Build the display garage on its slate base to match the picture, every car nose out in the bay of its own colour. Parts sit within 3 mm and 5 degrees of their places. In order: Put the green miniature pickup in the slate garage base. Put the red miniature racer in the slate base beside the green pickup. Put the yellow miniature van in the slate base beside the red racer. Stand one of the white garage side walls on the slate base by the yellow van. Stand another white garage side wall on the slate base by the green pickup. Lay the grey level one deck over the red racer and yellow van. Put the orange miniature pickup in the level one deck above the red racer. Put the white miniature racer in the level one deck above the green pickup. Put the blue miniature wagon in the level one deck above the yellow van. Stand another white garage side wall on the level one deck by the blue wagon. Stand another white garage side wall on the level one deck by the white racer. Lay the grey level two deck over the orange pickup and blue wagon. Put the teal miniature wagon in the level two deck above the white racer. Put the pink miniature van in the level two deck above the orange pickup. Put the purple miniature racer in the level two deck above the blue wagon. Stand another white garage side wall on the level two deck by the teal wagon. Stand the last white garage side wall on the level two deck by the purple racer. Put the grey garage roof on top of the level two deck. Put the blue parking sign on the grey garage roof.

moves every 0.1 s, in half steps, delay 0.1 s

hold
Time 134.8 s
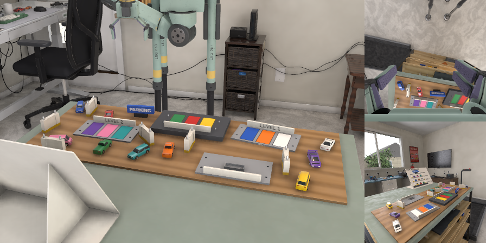C526 R449605655500600500600500492120e424578735

Re493510494
Re485524485
hold
hold
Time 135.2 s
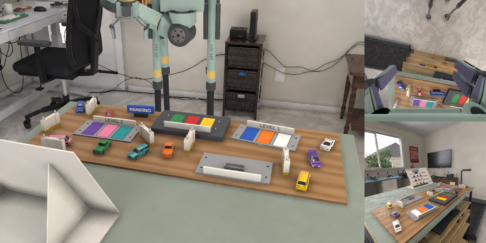C526 R449605655500600500600500492120e422581733

hold
hold
B504503498
B512508495
B522514491
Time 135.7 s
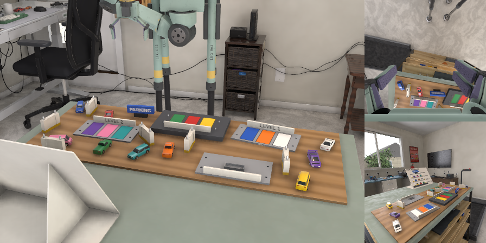C526 R450605654500600500600500491120e423581732

B532520487
B540525483
B547529480
B553532478
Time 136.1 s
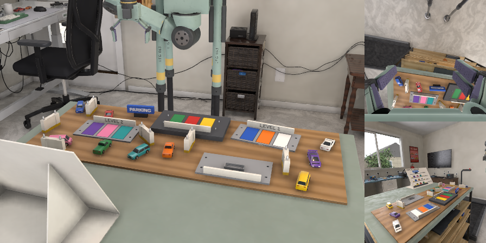C526 R453605640500600500599500487120e429581719

B557535476
B559537475
B560537475
B559536476
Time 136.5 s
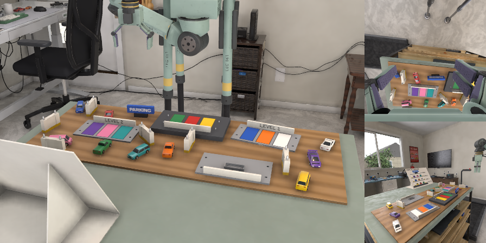C526 R457605619500600500598500480120e439581699

B556534477
B553533477
B547529480
B540525483
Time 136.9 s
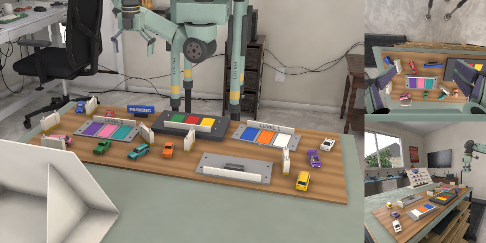C526 R458605601500600500597500474120e444581685

B531520487
B522514490
B512508495
hold
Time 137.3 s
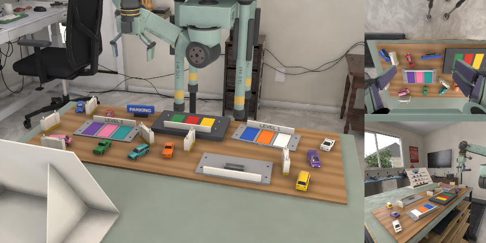C526 R459606590500600500596500471120e448580672

hold
hold
hold
hold
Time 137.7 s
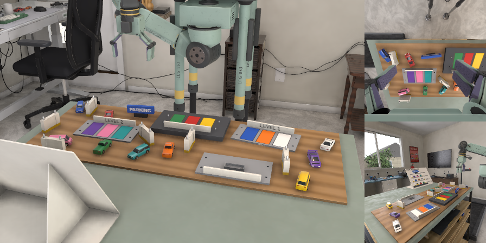C526 R459605590500600500596500471120e449581672

hold
hold
R497496488500500500460
R492496471500500500460
R482508445500502500460
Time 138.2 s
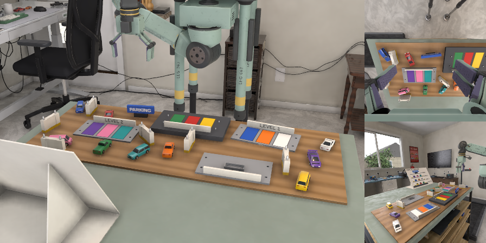C526 R459605589500600500596500471119e448580672

R475526419500502500460e478492435
R468548394500502500460e473496414
R463564376500502500460e468508398
R460578365498502501460e468520387
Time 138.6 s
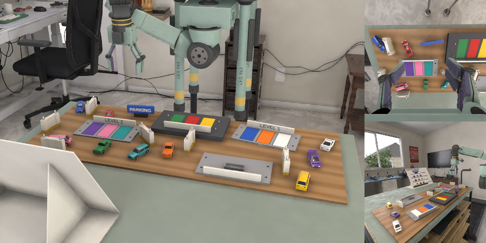C526 R453612571501600501595499469088e444579658

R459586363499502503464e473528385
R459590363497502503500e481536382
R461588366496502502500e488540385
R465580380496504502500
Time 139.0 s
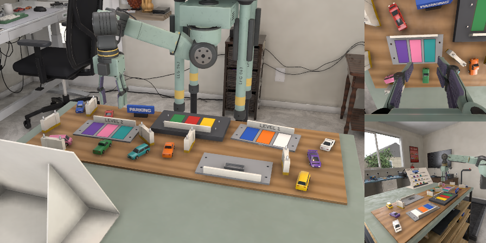C526 R445629543501600501595500468051e439584634

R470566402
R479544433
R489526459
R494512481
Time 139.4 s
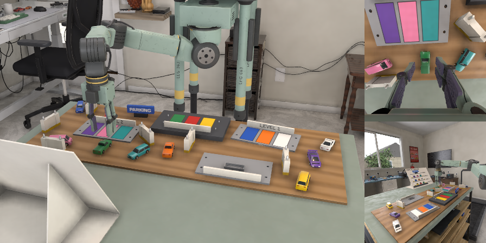C526 R439641524501600501594500466047e439591614

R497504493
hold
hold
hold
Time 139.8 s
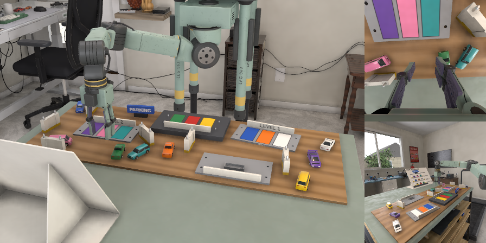C526 R439642523500600500594500467047e439592613

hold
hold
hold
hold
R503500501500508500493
